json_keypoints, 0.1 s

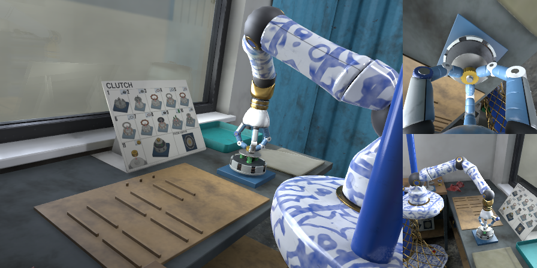R 594 -24 94, 1 0 -100, -82 -57 -1, 26, tips 0 -22 132, 19 10 132, -17 10 132. Base. Camera -345 534 426, 90 -36 -27, -33 -93 13
{"arm": {"points": [592.5, -24.5, 213.8, 612.8, -10.9, 94.1, 574.7, -37.0, 93.6], "thumb": [0.0, -22.0, 131.6], "index": [19.0, 10.0, 132.2], "middle": [-16.9, 10.5, 131.5]}, "base": [0.0, 0.0, 0.000]}

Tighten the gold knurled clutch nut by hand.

{"arm": {"points": [592.2, -21.1, 213.6, 608.6, -16.1, 93.7, 578.5, -25.9, 93.4], "thumb": [0.0, -18.2, 129.7], "index": [9.5, 5.5, 126.4], "middle": [-10.4, 3.4, 126.7]}, "base": [0.1, 0.0, 0.000]}
